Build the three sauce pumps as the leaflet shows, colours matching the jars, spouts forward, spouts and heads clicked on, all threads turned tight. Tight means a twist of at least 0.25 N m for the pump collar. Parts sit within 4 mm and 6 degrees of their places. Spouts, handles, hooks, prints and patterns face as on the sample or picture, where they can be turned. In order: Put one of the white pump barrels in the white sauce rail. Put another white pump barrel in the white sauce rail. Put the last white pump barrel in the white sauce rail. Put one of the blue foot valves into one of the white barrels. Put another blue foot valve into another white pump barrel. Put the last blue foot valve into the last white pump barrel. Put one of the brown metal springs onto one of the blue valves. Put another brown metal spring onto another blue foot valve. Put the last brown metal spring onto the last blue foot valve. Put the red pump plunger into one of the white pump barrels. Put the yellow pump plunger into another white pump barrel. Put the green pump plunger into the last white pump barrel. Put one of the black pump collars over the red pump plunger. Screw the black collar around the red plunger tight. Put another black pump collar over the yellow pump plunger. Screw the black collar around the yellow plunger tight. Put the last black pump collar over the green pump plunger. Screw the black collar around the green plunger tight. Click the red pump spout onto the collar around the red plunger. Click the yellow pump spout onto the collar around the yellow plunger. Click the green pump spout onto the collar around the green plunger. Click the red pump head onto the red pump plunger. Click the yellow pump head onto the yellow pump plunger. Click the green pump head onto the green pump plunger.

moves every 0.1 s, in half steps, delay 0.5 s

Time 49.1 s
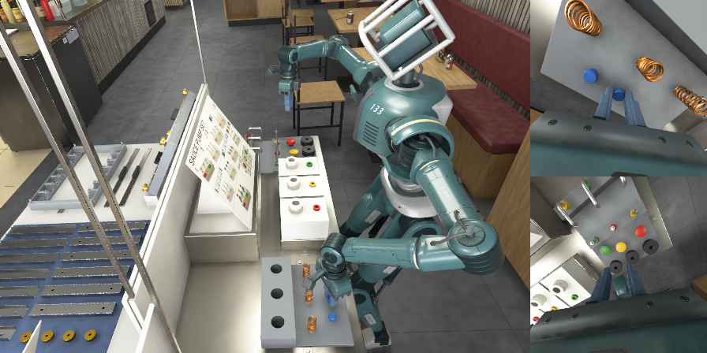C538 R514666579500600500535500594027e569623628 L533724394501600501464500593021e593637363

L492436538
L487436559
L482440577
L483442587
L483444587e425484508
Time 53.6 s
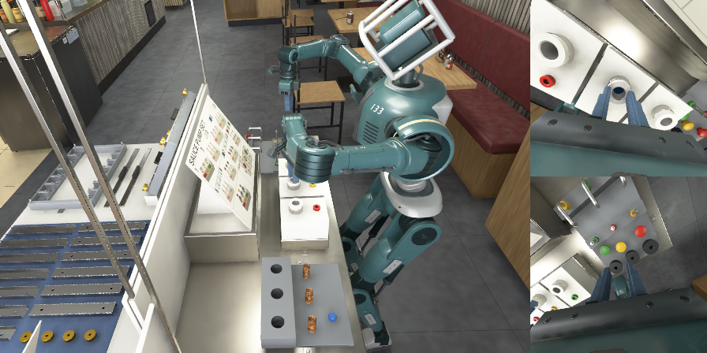C538 R514666579500600500535500594027e569623628 L514688488501600499464501593034e521619415

L502466487
L505462467
L508472441
L513490415500498500500e541496417
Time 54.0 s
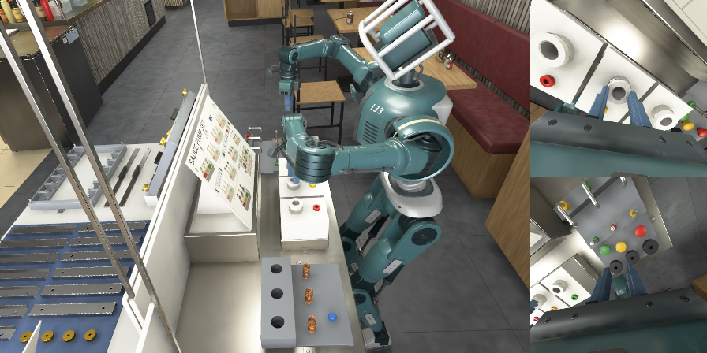C538 R514666579500600500535500594027e569623628 L514688488501600499464501593034e521619415

L514502399e553504406
L517506394e563512405
L516510396e571516408
L516512396
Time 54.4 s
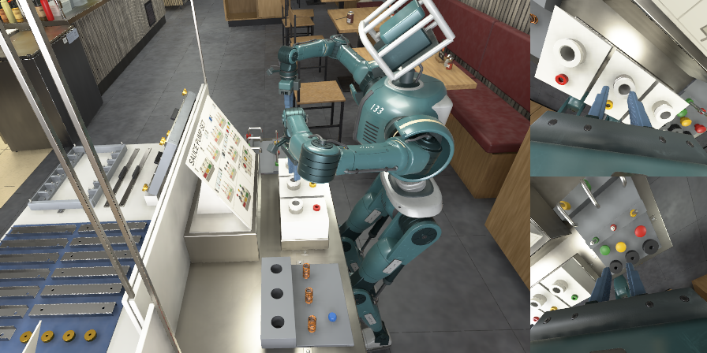C538 R514666579500600500535500594027e569623628 L515681481501600500464501593034e524616408

L515514397500498500500
L515518397
L517522398
L516526400
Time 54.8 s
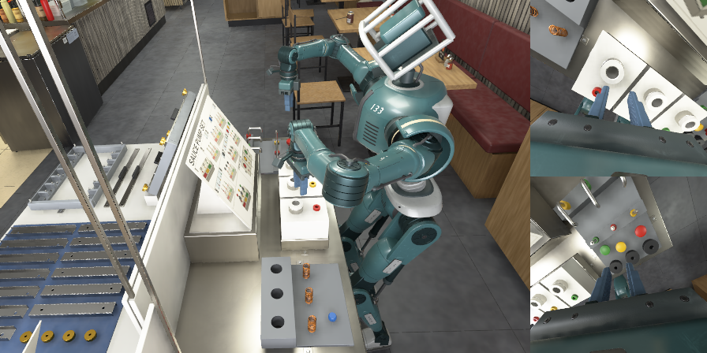C538 R514666579500600500535500594027e569623628 L518682462501600500463500593034e534617392

L513530401498498499500
L514534399
L516538403
L516540403
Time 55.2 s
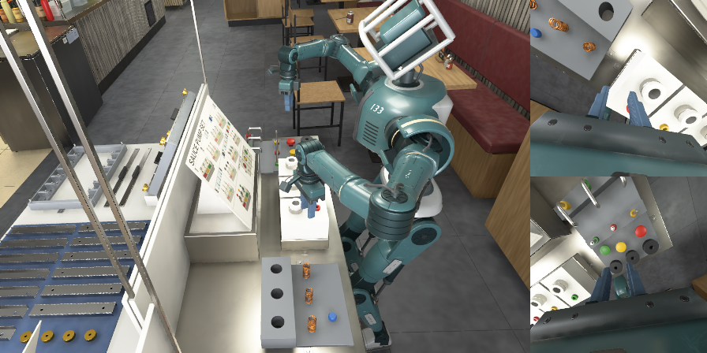C538 R514666579500600500535500594027e569623628 L523686437501600501462499593034e559625371

L516540403497498501500
L515538402
L514540403e565520503
L514544406e555516503
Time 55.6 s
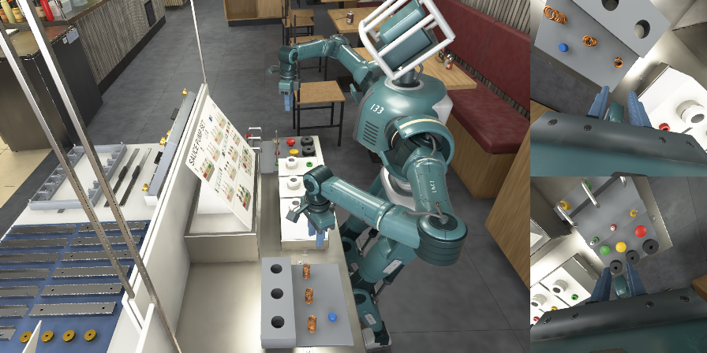C538 R514666579500600500535500594027e569623628 L526692418501600501462499592034e575631365

L513548420500498500500e538510504
L512552438e519504503
L506546466e506504502
L503534485
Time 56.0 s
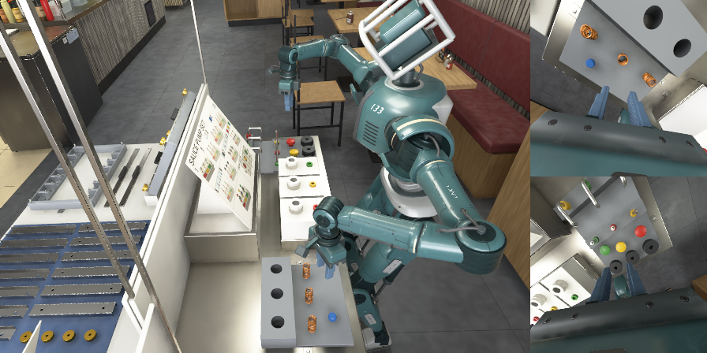C538 R514666579500600500535500594027e569623628 L529701397501600501461500592034e594636363

L499520494
hold
hold
hold
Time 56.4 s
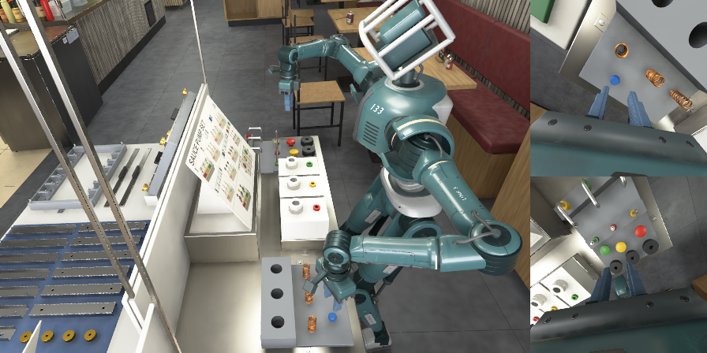C538 R514666579500600500535500594027e569623628 L532712381501600501460499592034e603639364

hold
hold
L500510500
L500522500
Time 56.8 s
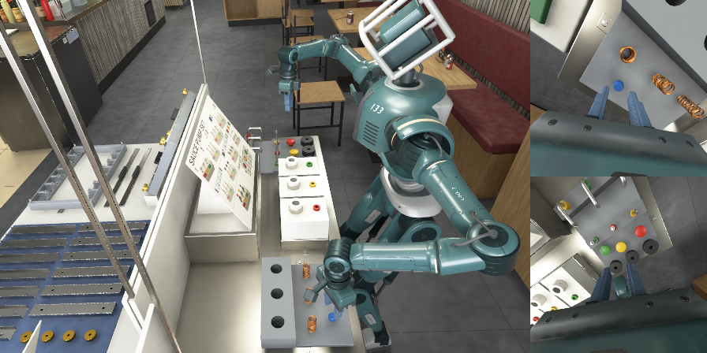C538 R514666579500600500535500594027e569623628 L532715381500600501460499591034e602639364

L502530501
L500530500
L500526500
L500522500
L500516500
L500508500
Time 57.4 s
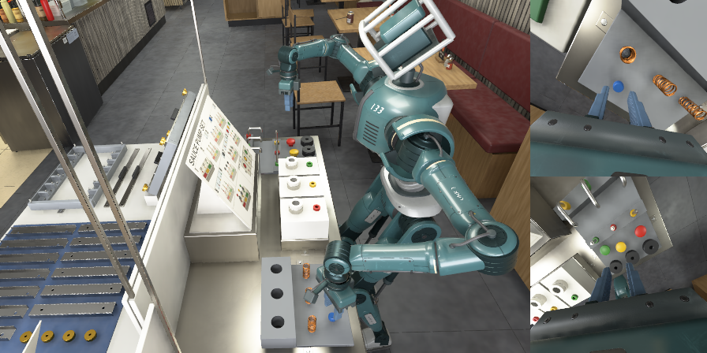C538 R514666579500600500535500594027e569623628 L532717381500600501460499591034e601639364

hold
L500502500
L500502500500500500466
L500500500
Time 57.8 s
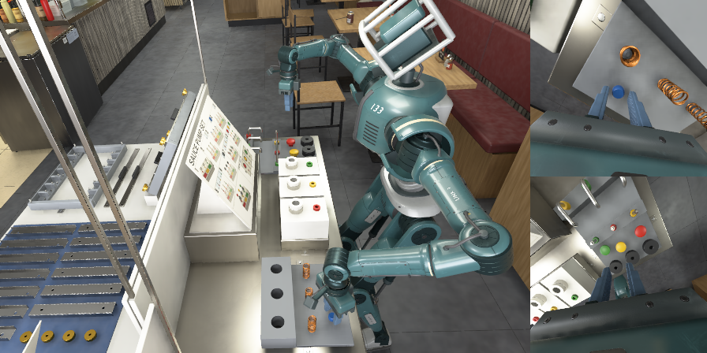C538 R514666579500600500535500594027e569623628 L532723381500600501459499591034e599638363

hold
hold
hold
hold
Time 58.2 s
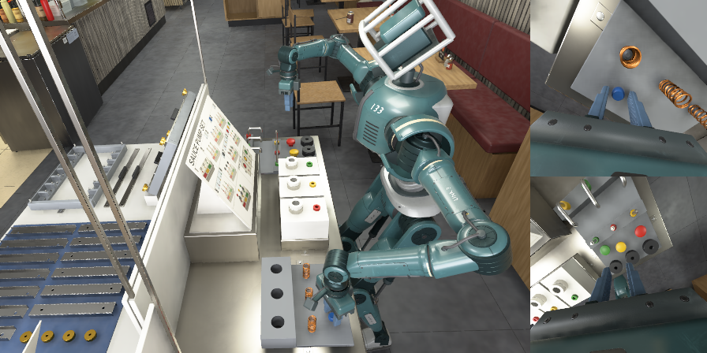C538 R514666579500600500535500594027e569623628 L532724381500600501459499591034e598638363

L500492500
L500476500
L499454509
L496434521
L491428539
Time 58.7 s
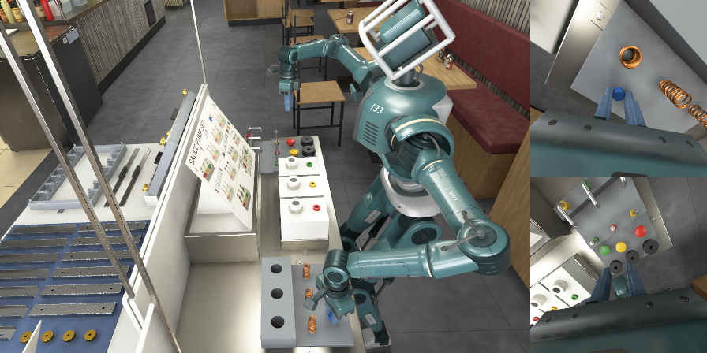C538 R514666579500600500535500594027e569623628 L532724381500600501459499591021e598638363

L485436562
L479446582
L477452593
L477454600
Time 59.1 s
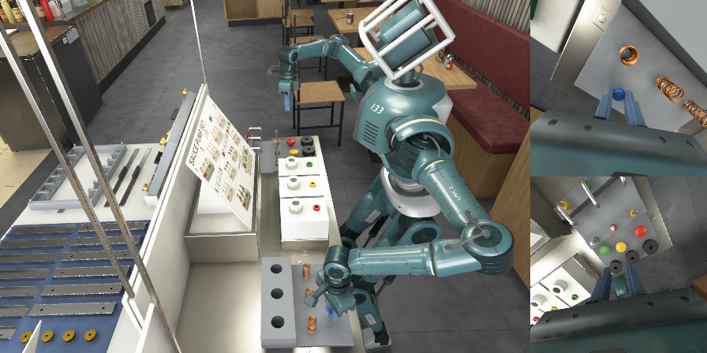C538 R514666579500600500535500594027e569623628 L532719381500600501459499591021e600638364

L478454598
L478454598
L478456598
L478456598
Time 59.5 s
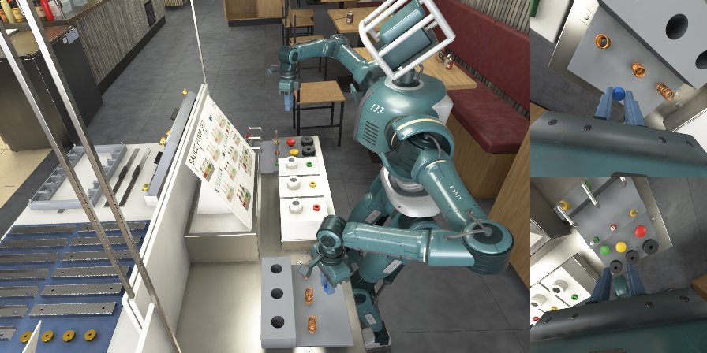C538 R514666579500600500535500594027e569623628 L528704396500600500460500592021e593636363

L478454598502502501500e402466539
L478454598e407456546
L478456595e410458556
L479458594
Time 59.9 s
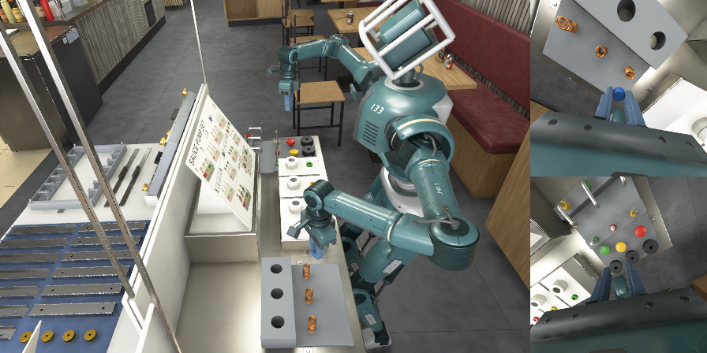C538 R514666579500600500535500594027e569623628 L524695415501600500460500592021e579633364

L479460589
L484482575
L488514554501502498500
L493532529
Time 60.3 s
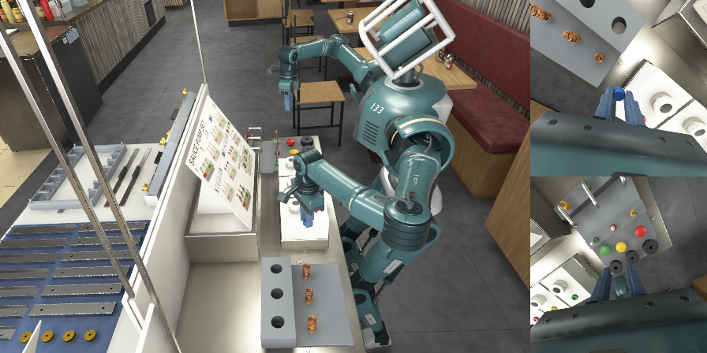C538 R514666579500600500535500594027e569623628 L519685436501600500461500592021e558625372

L496530509
L501520503
L502510501
L500504500
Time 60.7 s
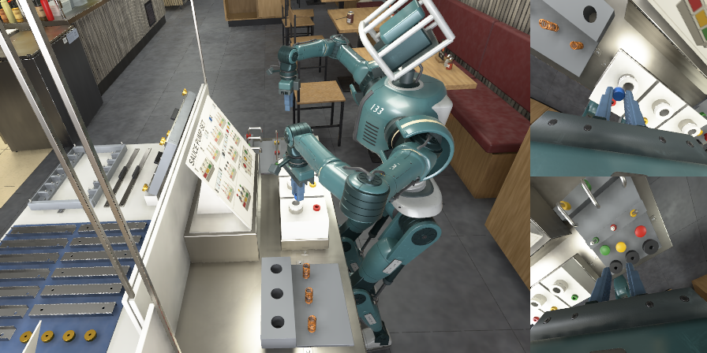C538 R514666579500600500535500594027e569623628 L514678454501600500461501592021e541619384

hold
hold
hold
L500510500
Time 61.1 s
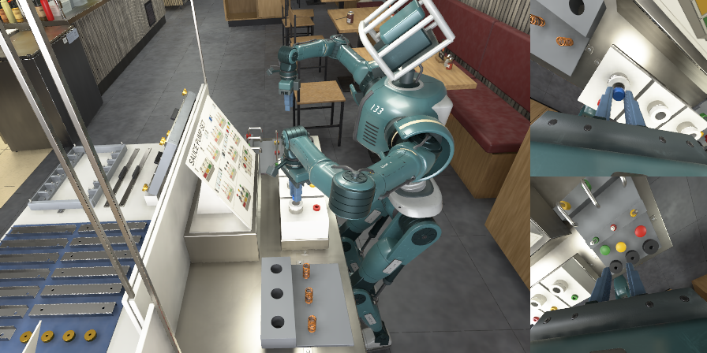C538 R514666579500600500535500594027e569623628 L514684458502600500461501592021e537621388

L500518500
L501520498
L501518498
hold
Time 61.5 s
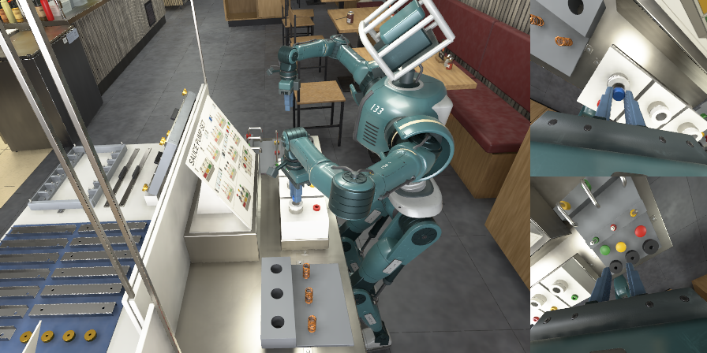C538 R514666579500600500535500594027e569623628 L514684458502600500461501592021e537621388

L500504500
hold
hold
L499500502500500500513
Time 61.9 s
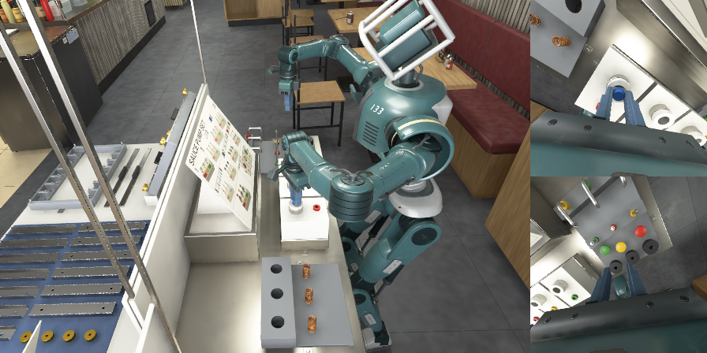C538 R514666579500600500535500594027e569623628 L514687458502600500461501592021e537623388

hold
L500500500
hold
L500496500
L498482499
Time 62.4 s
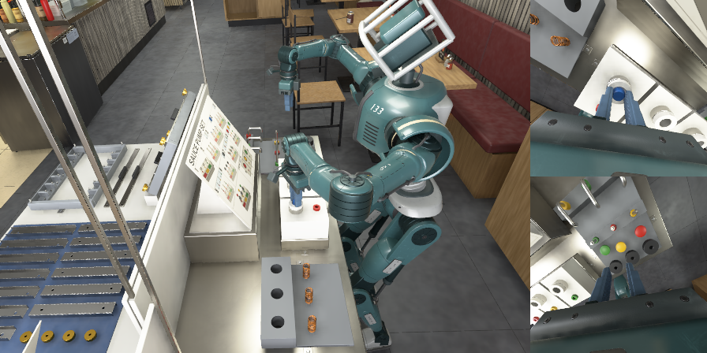C538 R514666579500600500535500594027e569623628 L514688458502600500461501592021e537624388

L499468494e508480496
L503466478
L504472457500502500500
L506496430500504500500
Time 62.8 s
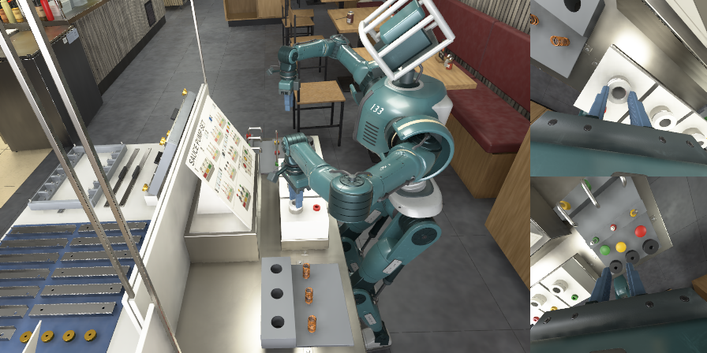C538 R514666579500600500535500594027e569623628 L514688458502600500461501592034e536624388

L507518406499504502500
L508538397500506500500
L510548398500506500500
L510558406500506500500
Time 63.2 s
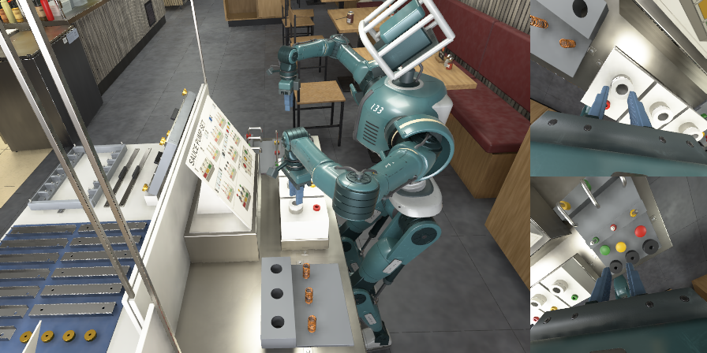C538 R514666579500600500535500594027e569623628 L514682455502600500462501592034e539621386

L508566412498506499500
L506570430498506499500
L505566453499506502500
L502550475499504502500
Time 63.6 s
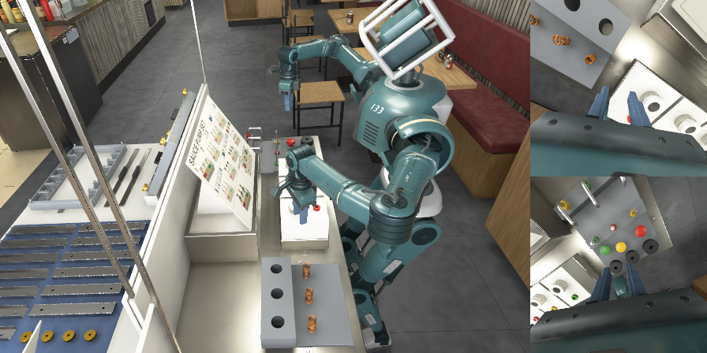C538 R514666579500600500535500594027e569623628 L516687435501600501465500594034e554626374

L501532491
L498516499
hold
hold
